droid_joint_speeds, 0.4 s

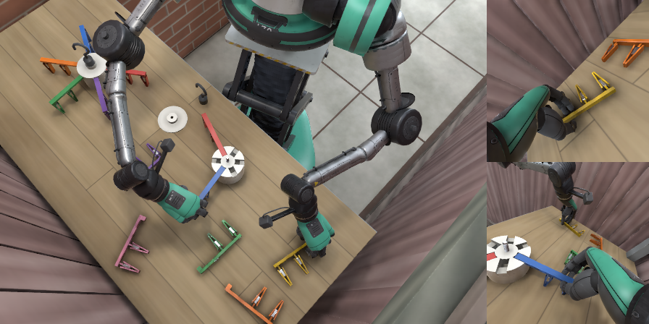R joints 71 23 -75 65 106 -66 -45, 517 -3 70, -24 8 -97, 18 98 3, 10, tips 14 34 124, 21 58 126, 4 59 126, -10 40 66, -21 39 60. L joints 24 38 -31 105 5 -101 85, 484 305 18, -1 1 -100, -52 -86 0, 19, tips 15 -30 124, 24 -64 125, 6 -64 125, -10 -40 66, -21 -39 60. Torso joints 305. Base. Camera 686 213 1023, -32 -15 -94, -42 91 0

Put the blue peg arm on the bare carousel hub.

[0.00, 0.00, 0.00, -0.01, 0.00, 0.00, 0.00, 1.00, 0.000, 0.000, 0.000, 0.000, 0.000, 0.000, 0.000, 0.000, 0.000, 0.000, 0.000, 0.000, 0.000, 0.000, 0.000, 0.00, 0.00, 0.00, 0.00, 0.00, 0.00, 0.00, 0.99, 0.005, -0.038, -0.005, -0.007, 0.013, 0.000, -0.005, 0.018, 0.000, 0.000, 0.000, 0.000, 0.000, 0.000, 0.000, 0.000, 0.000, 0.000, 0.000]
